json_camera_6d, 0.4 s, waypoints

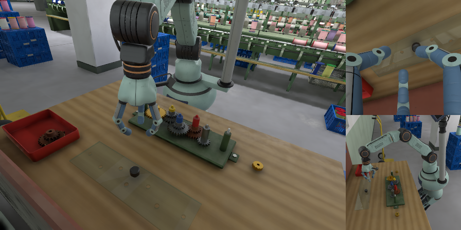R -90 32 486, -8 82 56, 3 56 -83, 45, tips 0 -31 146, 26 15 147, -26 15 147. Base. Camera 446, 8 -83 -55
{"arm": {"position": [-0.090, 0.032, 0.486], "rotation": [0.996, 0.046, 0.070, 0.032, 0.564, -0.825], "gripper": 0.045, "thumb": [0.000, -0.031, 0.146], "index": [0.026, 0.015, 0.147], "middle": [-0.026, 0.015, 0.147]}, "base": [0.000, 0.000, 0.000]}

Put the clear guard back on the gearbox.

{"arm": {"position": [-0.103, 0.114, 0.485], "rotation": [0.896, 0.302, -0.326, -0.438, 0.472, -0.765], "gripper": 0.045, "thumb": [0.000, -0.031, 0.146], "index": [0.026, 0.015, 0.147], "middle": [-0.026, 0.015, 0.147]}, "base": [0.000, 0.000, 0.000]}
